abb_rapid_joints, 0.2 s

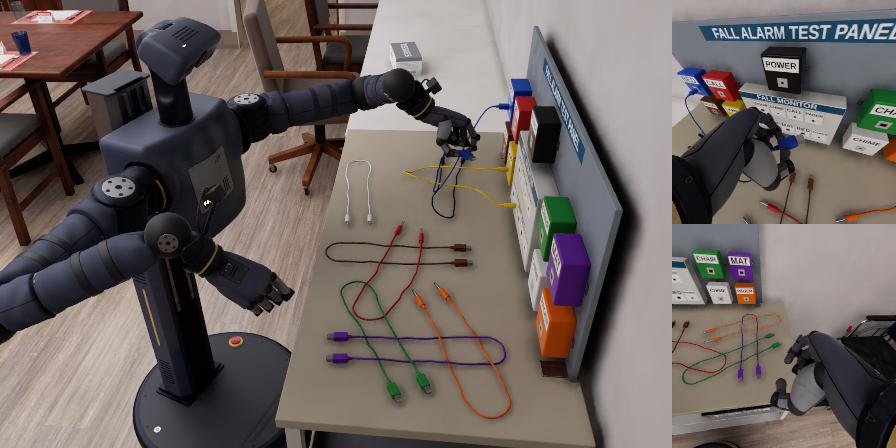R joints 74 86 -53 131 -90 62 -118, 440 -249 224, 3 50 -87, 100 -7 0, 14, tips 18 26 107, 18 67 108, 6 43 75, -10 40 67, -21 39 59. L joints 88 54 -63 107 51 -98 108, 608 295 262, 42 -27 -86, -54 -84 0, 3, tips 19 -36 106, 18 -63 108, 6 -44 63, -10 -42 56, -22 -41 51. Torso joints 592. Base. Camera 949 -911 941, -40 72 -57, 88 47 -4
T_ROB_R: MoveAbsJ [74.4,86.0,-53.4,130.9,-90.3,62.2,-117.7], vmax, fine, tool0;
T_ROB_R: g_MoveTo 14.3;
T_ROB_R: Set_thumb [17.5,26.1,106.6];
T_ROB_R: Set_index [17.6,67.4,107.8];
T_ROB_R: Set_middle [6.1,43.4,74.5];
T_ROB_R: Set_ring [-9.9,40.0,66.6];
T_ROB_R: Set_little [-21.3,39.0,59.2];
T_ROB_L: MoveAbsJ [87.8,54.2,-63.0,107.2,50.9,-98.5,108.2], vmax, fine, tool0;
T_ROB_L: g_MoveTo 2.8;
T_ROB_L: Set_thumb [18.6,-35.8,106.0];
T_ROB_L: Set_index [18.1,-63.0,108.5];
T_ROB_L: Set_middle [6.3,-44.4,63.0];
T_ROB_L: Set_ring [-10.3,-41.8,56.2];
T_ROB_L: Set_little [-21.8,-41.5,51.4];
Set_torso [591.8];
Set_base [0.0,0.0,0.0];

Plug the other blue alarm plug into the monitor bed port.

T_ROB_R: MoveAbsJ [74.3,86.0,-53.4,130.8,-90.4,62.3,-117.7], vmax, fine, tool0;
T_ROB_R: g_MoveTo 14.5;
T_ROB_R: Set_thumb [17.5,25.9,106.7];
T_ROB_R: Set_index [17.6,67.5,107.9];
T_ROB_R: Set_middle [6.1,43.5,74.7];
T_ROB_R: Set_ring [-9.9,40.1,66.8];
T_ROB_R: Set_little [-21.1,39.0,59.0];
T_ROB_L: MoveAbsJ [83.9,51.4,-66.3,108.0,43.3,-103.8,119.6], vmax, fine, tool0;
T_ROB_L: g_MoveTo 0.0;
T_ROB_L: Set_thumb [22.4,-64.9,81.3];
T_ROB_L: Set_index [26.3,-28.7,80.4];
T_ROB_L: Set_middle [6.3,-44.4,62.9];
T_ROB_L: Set_ring [-10.5,-42.1,56.0];
T_ROB_L: Set_little [-21.4,-41.5,51.3];
